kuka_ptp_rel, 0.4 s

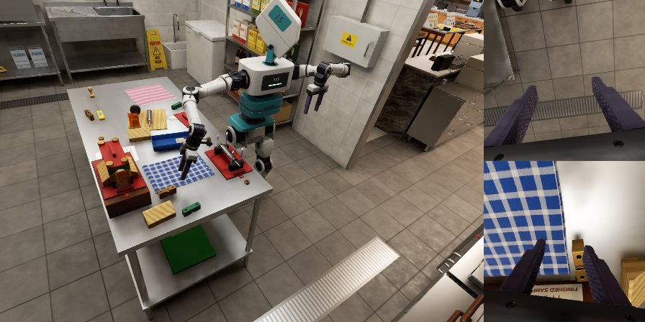R joints 76 82 -79 67 -108 86 -89, 376 -718 94, -8 -29 -95, 97 -26 0, 56. L joints 107 36 -81 112 111 -102 80, 372 125 266, 0 0 -100, -1 100 0, 80. Torso joints 399. Base. Camera 1311 -1071 1005, -61 47 -63, 54 84 10

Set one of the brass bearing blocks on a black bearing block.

R: PTP_REL {A1 -0.33, A2 -4.47, A3 -1.46, A4 -17.08, A5 1.78, A6 -11.31, A7 -26.24}
